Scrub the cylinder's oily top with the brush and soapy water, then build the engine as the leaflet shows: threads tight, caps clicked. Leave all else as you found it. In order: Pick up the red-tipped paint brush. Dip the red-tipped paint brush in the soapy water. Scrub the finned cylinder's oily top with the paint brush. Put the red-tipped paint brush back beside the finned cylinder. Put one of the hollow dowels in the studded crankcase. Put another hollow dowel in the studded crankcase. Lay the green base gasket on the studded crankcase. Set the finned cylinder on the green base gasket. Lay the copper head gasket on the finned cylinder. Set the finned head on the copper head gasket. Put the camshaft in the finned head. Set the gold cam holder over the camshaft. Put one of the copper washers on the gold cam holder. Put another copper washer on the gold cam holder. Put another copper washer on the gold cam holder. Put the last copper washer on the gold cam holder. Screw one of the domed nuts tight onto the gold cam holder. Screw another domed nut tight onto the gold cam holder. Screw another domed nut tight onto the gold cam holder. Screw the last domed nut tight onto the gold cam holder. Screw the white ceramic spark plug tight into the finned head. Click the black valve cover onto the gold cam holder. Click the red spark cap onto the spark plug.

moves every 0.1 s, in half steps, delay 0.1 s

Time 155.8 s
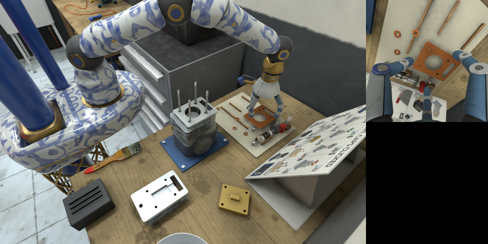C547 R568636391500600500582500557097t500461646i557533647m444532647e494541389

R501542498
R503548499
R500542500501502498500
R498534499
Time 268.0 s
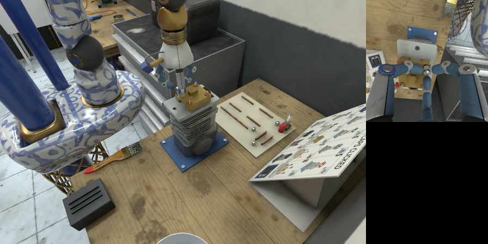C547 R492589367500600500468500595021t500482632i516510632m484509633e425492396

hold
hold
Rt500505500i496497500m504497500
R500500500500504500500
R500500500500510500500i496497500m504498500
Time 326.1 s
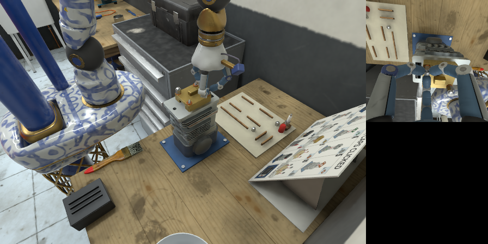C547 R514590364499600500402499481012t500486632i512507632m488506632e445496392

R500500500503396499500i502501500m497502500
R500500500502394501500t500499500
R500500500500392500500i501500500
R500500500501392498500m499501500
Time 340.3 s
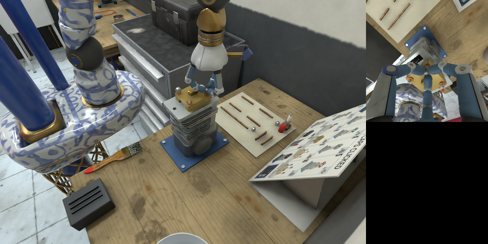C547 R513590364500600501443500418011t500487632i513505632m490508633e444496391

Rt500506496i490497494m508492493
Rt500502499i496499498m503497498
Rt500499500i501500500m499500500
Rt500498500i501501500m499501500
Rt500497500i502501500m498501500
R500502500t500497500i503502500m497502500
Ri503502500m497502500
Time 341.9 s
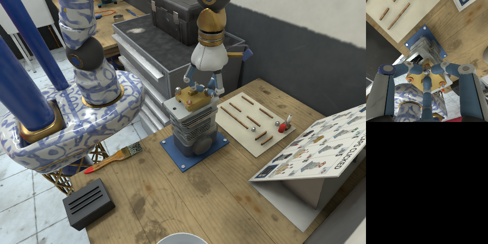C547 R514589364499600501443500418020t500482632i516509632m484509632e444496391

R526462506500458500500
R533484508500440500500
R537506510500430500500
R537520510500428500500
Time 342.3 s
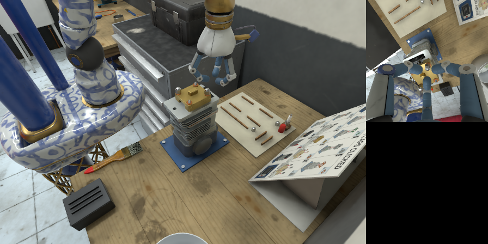C547 R518581366499600500470500405022t500481632i517509632m484510632e445496391

R539526511501428498500
R537530510501428498500e531516482
R537532510501428498500
R537536510500426500500
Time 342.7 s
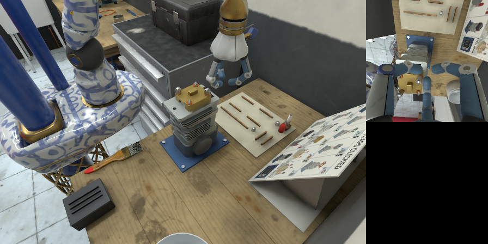C547 R526586368499600500524500403022t500481632i517509632m484510632e452500388

R538538512500426500500
R538540512501428498500
R535540509503428499500
R537542510501428498500
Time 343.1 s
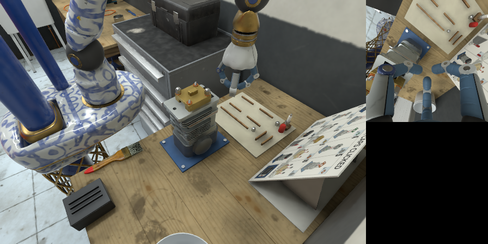C547 R535595370499600500572501431022t500481632i517509632m484510632e461505385

R538544512501426498500
R536544512501426498500
R537546510501428498500
R537548510500428500500e537540476
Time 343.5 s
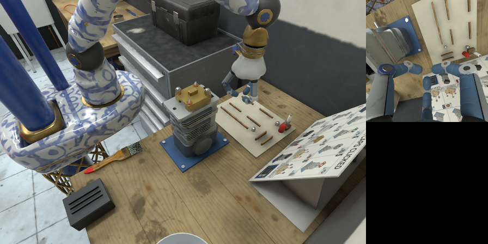C547 R544606373499600500599501487022t500481632i517509632m484510632e471513380

R536550512500428500500
R536552512501428498500
R536552512501426498500
R537554510501426498500
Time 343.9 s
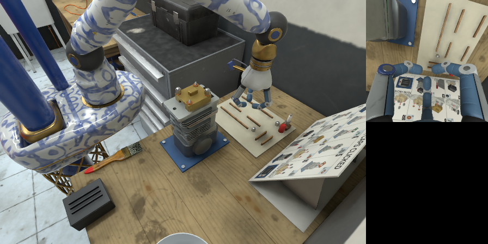C547 R551616375499600500594501535022t500481632i517509632m484510632e477521376

R537558510501428498500
R536564512501428498500
R536566512501430498500
R527560508501448498500
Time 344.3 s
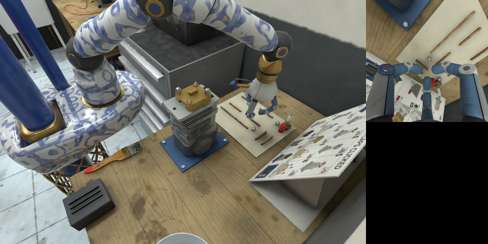C547 R560629377499600500561501579022t500481632i517509632m484510632e486533374

R516548504499468497500
R507528503499484497500
hold
hold
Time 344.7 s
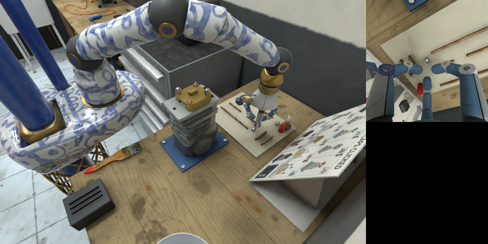C547 R564639378500600499536501593022t500481632i517509632m484510632e491542373

hold
hold
R500520500502500501500
R498542499
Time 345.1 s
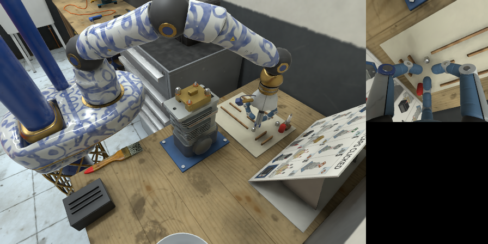C547 R564639378500600499536501593022t500481632i517509632m484510632e490542373

R498546499
R497538501
R500528500
R500522500
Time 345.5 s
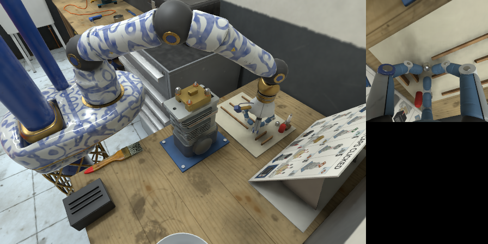C547 R564648378500600500536500593022t500481632i517509632m484510632e493547373

R500512500
hold
hold
Rt500502500i498499500m502498500
Rt500505500i496498500m504497500
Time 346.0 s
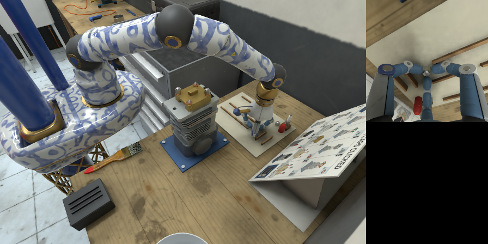C547 R564651378500600500536500593022t500481632i517509632m484510632e493549373

hold
Rt500504500i496498500m504498500
Rt500504500i496498500m504498500
Rt500499500i499499499m501499499
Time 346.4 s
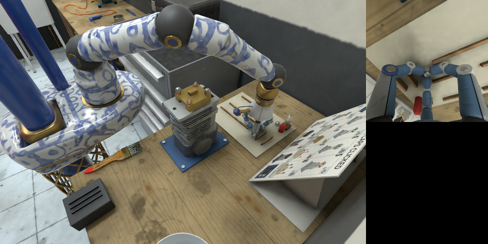C547 R564651378500600500536500593013t500486632i513508633m488507633e493549373

Rt500502498i496497496m505498496
Rt500504496i493495494m508496494
Rt500506496i492496494m508496494
hold
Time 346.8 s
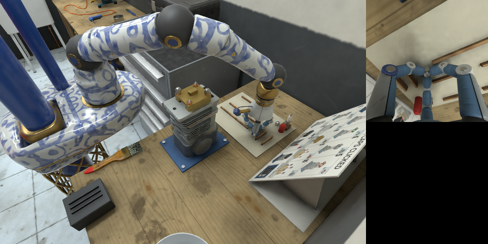C547 R564651378500600500536500593011t500487631i512506631m489506632e493549373

hold
R500488500
R500474500
R498462499500498500500
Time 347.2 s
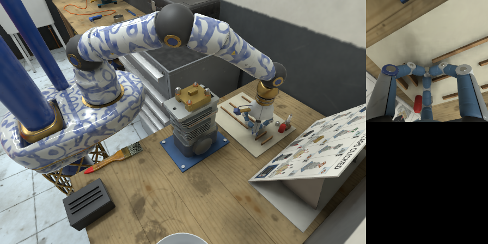C547 R564649378500600500536500593010t500487631i512507631m489506632e493548373

R494450498500496500500
R484426498502488501500e472452485
R470402499502480501500
R452392497500470500500
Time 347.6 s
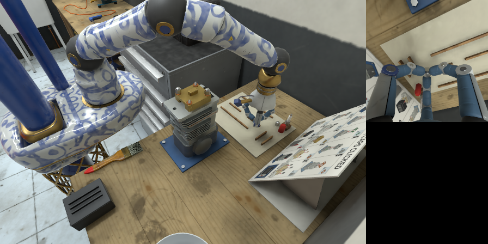C547 R561636378500600501530499595010t500487631i512507631m489506632e489540371

R439390498500460500500
R426394497501452503500
R418398496501446503500
R413404497502442501500
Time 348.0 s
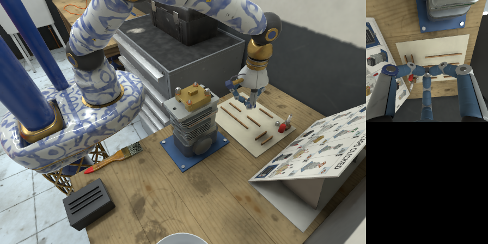C547 R547613377501600500498500600010t500487631i512507631m489506632e474521369

R407408497502438501500
R401416496499436502500
R398422497499432502500e395442518
R396432497501432503500i493495496e395448533
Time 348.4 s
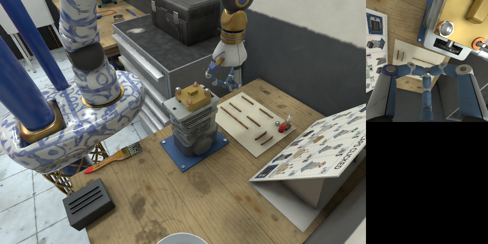C547 R526593377501600500453501588010t500487631i512507631m489506632e452505370

R400448494501434503500
R424478497501450503500
R451504499501468503500
R477510498501482503500
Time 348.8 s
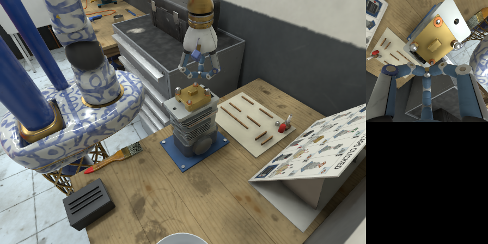C547 R508585376501600500421500561010t500487631i512507632m489506632e432495381

hold
hold
hold
hold
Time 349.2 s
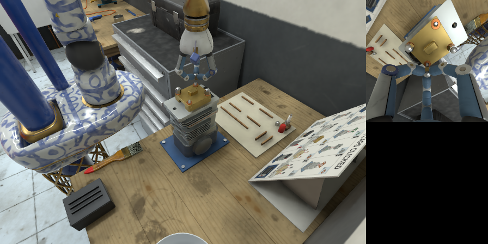C547 R506587376500600500418500557010t500487631i512507632m489506632e431494382

R498506499
R498510499
R498512499
R498512499
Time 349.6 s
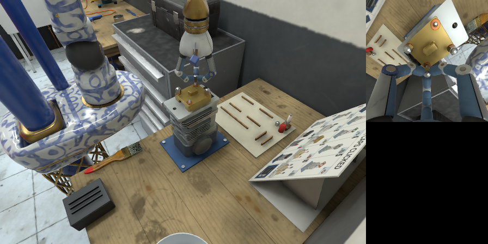C547 R506588376499600500418499557010t500487631i512507632m489506632e431494382

R500508500
R500506500
R500506500
R500506500
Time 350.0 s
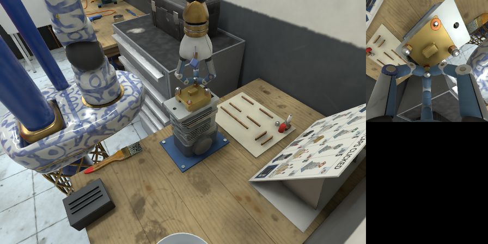C547 R505590376499600500418499557010t500487631i512507632m489506632e431495381

R500504500
hold
hold
R500500500500516500500
R500500500500534500500
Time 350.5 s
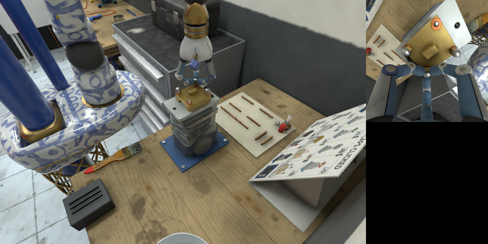C547 R506591376499600500418499557010t500487631i512507632m489506632e432495380

R500500500500552500500
R498500499500568500500
R498500499499586502500
R498500499499600502500
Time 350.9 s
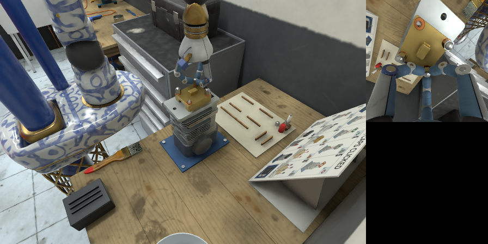C547 R506591376500600500445500584010t500487631i512506632m489506632e432494383

R498500499499608502500
R498502499499610502500
R498502499499608502500e501500503
R498500499498608499500
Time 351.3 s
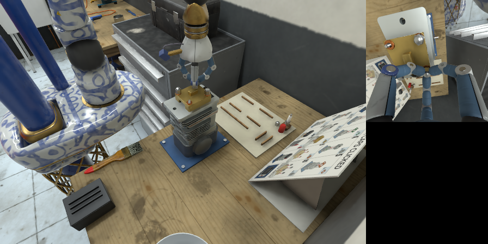C547 R505591376499600500522500598010t500487631i511507632m488506632e433494386

R499500497500610500500
R498500499499610502500i494494495
R498502499499608502500
R498502499500608500500
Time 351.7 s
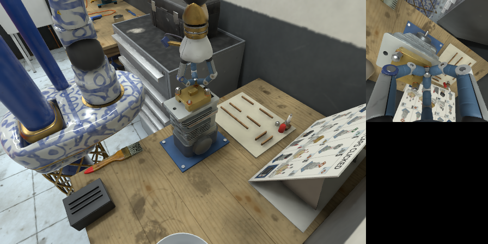C547 R505591375499600500587501550010t500487631i511507632m489506632e433494387

R498500499500608500500
R498500499499610502500
R498502499499610502500
R498502499499608502500e499500497
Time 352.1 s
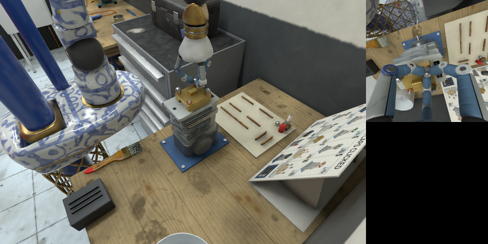C547 R505591375499600500595501470010t500487631i512507632m489507631e433494389

R498500499499608502500
R500502500500610500500i492495494m506495496
R500502500498610499500
R500500500497608501500
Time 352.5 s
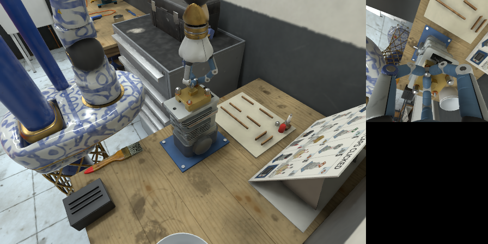C547 R505591376499600500542501409010t500487631i512506631m489506631e434494389

R500500500499608502500
R500500500500610500500
R500500500500610500500
R500502500499608502500
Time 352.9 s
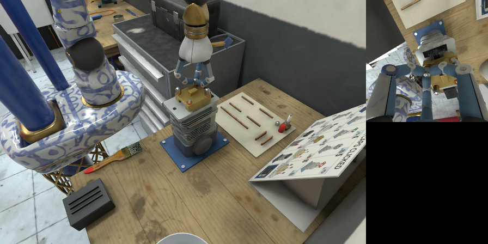C547 R505591376499600500461500408010t500487631i512506631m489506631e434494390

R500502500499608502500
R500500500497602501500e499500497
R500502500498562499500
R500502500500522500500
